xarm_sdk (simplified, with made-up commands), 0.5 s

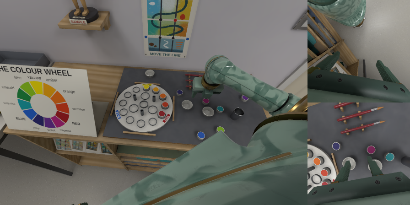R 344 -420 913, 20 -12 -97, -58 -81 -1, 50. L 223 275 705, 10 -2 -99, -16 99 -4, 110. Base. Head -30 55. Camera 107 -36 1427, 50 -29 -82, -50 -87 0
right.set_servo_cartesian([344.1, -420.3, 913.2, -179.2, -13.4, -35.8])
right.set_gripper_position(389)
left.set_servo_cartesian([222.9, 275.3, 705.4, -177.9, 5.5, -170.5])
left.set_gripper_position(850)
base.move(0.0, 0.0, 0.0)
head.move(-30.1, 55.1)

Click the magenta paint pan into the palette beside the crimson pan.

right.set_servo_cartesian([334.8, -476.2, 886.0, -179.5, -9.7, -37.4])
base.move(-0.1, 0.0, 0.0)
head.move(-30.0, 55.1)
